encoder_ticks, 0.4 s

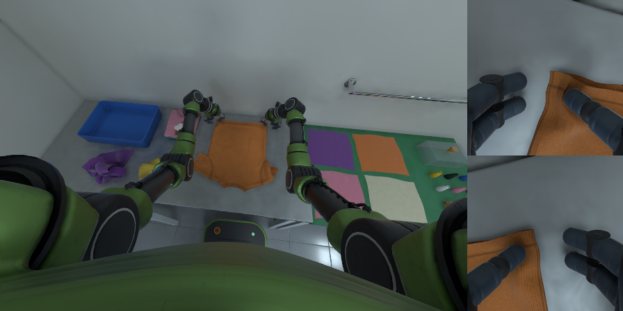R joints 0 31 66 40 -78 91, 721 -154 23, 26 -1 -97, -15 -99 -3, 32, tips 0 -26 146, 12 24 146, -12 24 146. L joints 2 33 63 41 -79 87, 728 174 24, 26 0 -97, 12 -99 3, 32, tips 0 25 145, 12 -24 147, -12 -24 146. Torso joints 598. Base. Head 5 62. Camera 100 6 784, 46 4 -88, 9 -100 0
2049,2401,2793,2505,1163,3084,32,0,-26,146,12,24,146,-12,24,146,2075,2419,2763,2519,1145,3042,32,0,25,145,12,-24,147,-12,-24,146,598,0,0,2048,2106,2754

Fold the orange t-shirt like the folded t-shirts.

2050,2401,2803,2503,1155,3091,29,0,-25,146,12,23,146,-12,23,146,2077,2419,2773,2518,1136,3046,30,0,25,146,12,-23,147,-12,-25,146,598,0,0,2048,2106,2754
